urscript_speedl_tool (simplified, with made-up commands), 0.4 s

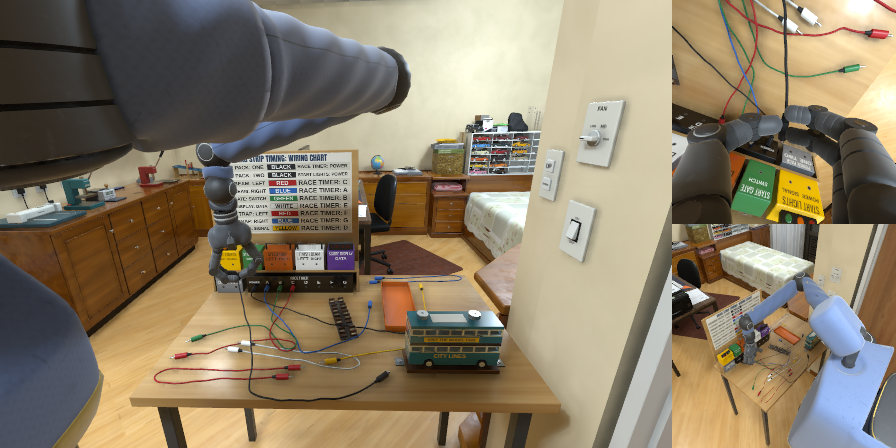R -288 420 799, 4 100 7, -96 6 -29, 3, tips 0 -14 159, 15 10 160, -15 13 161. Base. Camera 556, -1 31 95, 100 2 0

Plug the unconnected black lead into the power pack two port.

speedl(in_tool([-0.160, 0.081, 0.144, 0.05, 0.03, 0.48]), a=5)
rq_move(255)
set_thumb([0.000, 0.000, 0.000])
set_index([0.000, 0.000, 0.000])
set_middle([0.000, 0.000, 0.000])
set_base([0.000, 0.000, 0.000])
